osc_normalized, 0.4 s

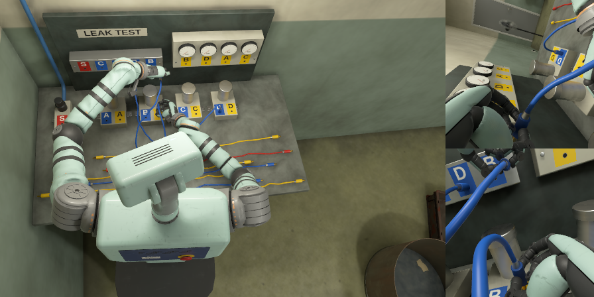R 543 48 79, 22 85 -48, 96 -26 -1, 0, tips 14 27 89, 17 49 91, 4 30 63. L 619 29 211, 51 -12 -85, -11 97 -20, 0, tips 14 -27 90, 15 -49 92, 5 -28 67. Base. Camera -205 -12 1340, 40 -15 -90, -6 -99 14

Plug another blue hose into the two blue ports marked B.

[-0.011, 0.041, -0.005, -0.006, 0.019, -0.013, 1.00, 0.000, 0.000, 0.000, 0.000, 0.000, 0.000, 0.000, 0.000, 0.000, 0.010, 0.027, -0.006, -0.004, 0.032, 0.013, 1.00, 0.000, 0.000, 0.000, 0.000, 0.000, 0.000, 0.000, 0.000, 0.000, 0.000, 0.000, 0.000]
